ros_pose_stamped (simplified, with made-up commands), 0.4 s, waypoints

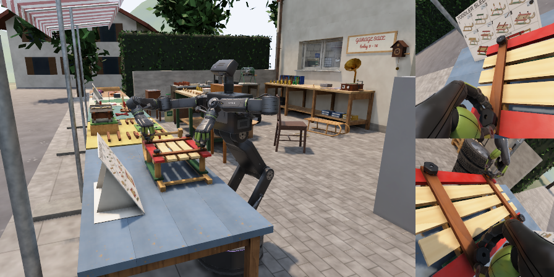R 583 -54 179, 1 0 -100, -22 98 -1, 24, tips 15 26 124, 24 66 125, 6 65 125, -10 40 64, -21 40 58. L 419 251 182, -1 -1 -100, -94 -33 1, 24, tips 15 -27 124, 24 -65 125, 6 -66 124, -10 -41 63, -21 -39 57. Base. Camera 1257 1431 592, -58 -78 -25, -80 60 0
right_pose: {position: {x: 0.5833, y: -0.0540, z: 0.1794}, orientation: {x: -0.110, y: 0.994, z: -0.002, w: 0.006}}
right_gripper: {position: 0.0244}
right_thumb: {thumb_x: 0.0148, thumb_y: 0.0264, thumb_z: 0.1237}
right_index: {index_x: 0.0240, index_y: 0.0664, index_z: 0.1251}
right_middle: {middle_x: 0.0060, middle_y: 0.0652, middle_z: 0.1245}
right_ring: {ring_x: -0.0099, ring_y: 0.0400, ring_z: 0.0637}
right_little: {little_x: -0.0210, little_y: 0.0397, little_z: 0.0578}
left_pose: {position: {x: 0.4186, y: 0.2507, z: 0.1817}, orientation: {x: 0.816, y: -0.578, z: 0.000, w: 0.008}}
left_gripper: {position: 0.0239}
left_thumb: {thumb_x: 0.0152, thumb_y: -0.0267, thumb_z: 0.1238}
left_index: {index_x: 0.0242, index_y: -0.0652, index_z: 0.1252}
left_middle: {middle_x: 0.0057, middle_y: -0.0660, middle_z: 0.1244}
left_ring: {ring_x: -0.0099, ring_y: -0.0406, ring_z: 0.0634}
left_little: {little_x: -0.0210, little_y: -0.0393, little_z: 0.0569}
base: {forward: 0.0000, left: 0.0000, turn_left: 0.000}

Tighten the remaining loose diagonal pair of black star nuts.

right_pose: {position: {x: 0.5832, y: -0.0541, z: 0.1795}, orientation: {x: 0.181, y: 0.984, z: -0.002, w: 0.004}}
right_gripper: {position: 0.0088}
right_thumb: {thumb_x: 0.0188, thumb_y: 0.0614, thumb_z: 0.1097}
right_index: {index_x: 0.0210, index_y: 0.0464, index_z: 0.1191}
right_middle: {middle_x: 0.0050, middle_y: 0.0482, middle_z: 0.1176}
right_ring: {ring_x: -0.0098, ring_y: 0.0399, ring_z: 0.0591}
right_little: {little_x: -0.0210, little_y: 0.0395, little_z: 0.0543}
left_pose: {position: {x: 0.4181, y: 0.2506, z: 0.1827}, orientation: {x: 0.675, y: -0.738, z: 0.002, w: 0.007}}
left_gripper: {position: 0.0089}
left_thumb: {thumb_x: 0.0194, thumb_y: -0.0622, thumb_z: 0.1091}
left_index: {index_x: 0.0211, index_y: -0.0470, index_z: 0.1186}
left_middle: {middle_x: 0.0053, middle_y: -0.0503, middle_z: 0.1179}
left_ring: {ring_x: -0.0098, ring_y: -0.0405, ring_z: 0.0587}
left_little: {little_x: -0.0206, little_y: -0.0393, little_z: 0.0535}
base: {forward: 0.0001, left: -0.0002, turn_left: 0.000}
